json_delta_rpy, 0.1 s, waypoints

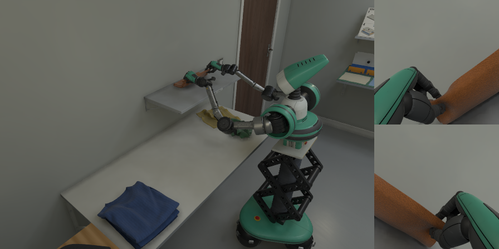R 776 -115 423, 76 10 -64, 64 9 77, 0, tips 13 36 123, 17 53 126, 7 45 62, -11 43 56, -22 41 51. L 774 129 424, 76 -11 -64, -63 9 -77, 1, tips 15 -33 125, 17 -53 126, 7 -45 63, -10 -43 56, -22 -42 51. Base. Camera -400 1502 1170, 55 -64 -53, -77 -64 -2

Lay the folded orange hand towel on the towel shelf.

{"right": {"position": {"x": -10.2, "y": -0.5, "z": -13.9}, "rotation": {"roll": -0.2, "pitch": 1.6, "yaw": 0.0}, "thumb": {"thumb_x": 4.6, "thumb_y": 25.2, "thumb_z": -10.8}, "index": {"index_x": 6.1, "index_y": -31.3, "index_z": -16.0}, "middle": {"middle_x": 0.0, "middle_y": -0.2, "middle_z": 0.6}, "ring": {"ring_x": 0.7, "ring_y": -0.8, "ring_z": 0.5}, "little": {"little_x": 0.9, "little_y": -1.0, "little_z": 1.1}}, "left": {"position": {"x": -10.3, "y": -0.4, "z": -13.3}, "rotation": {"roll": -0.4, "pitch": -1.0, "yaw": 0.0}, "grip": 0.00, "thumb": {"thumb_x": 3.0, "thumb_y": -31.2, "thumb_z": -13.1}, "index": {"index_x": 4.9, "index_y": 29.1, "index_z": -15.0}, "middle": {"middle_x": 0.0, "middle_y": -0.1, "middle_z": 0.0}, "ring": {"ring_x": -0.1, "ring_y": -0.3, "ring_z": -0.1}, "little": {"little_x": 1.0, "little_y": 1.7, "little_z": 1.5}}, "base": {"forward": -0.3, "left": 0.0, "turn_left": 0.0}}
